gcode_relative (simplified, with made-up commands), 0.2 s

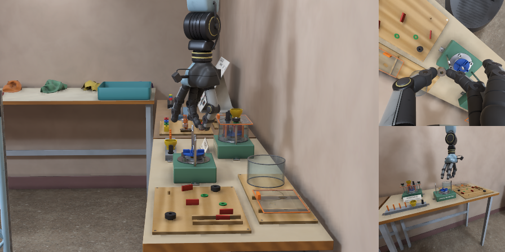R 525 -190 183, 0 0 -100, -27 96 0, 19, tips 0 -23 175, 30 101 173, 0 20 177, -30 100 173. Camera 5 -1648 484, 31 93 -20, 95 -31 0

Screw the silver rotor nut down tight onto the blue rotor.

G91 G1 X2.6 Y41.4 Z-8.1 A0.0 B0.1 C10.6 S4.1
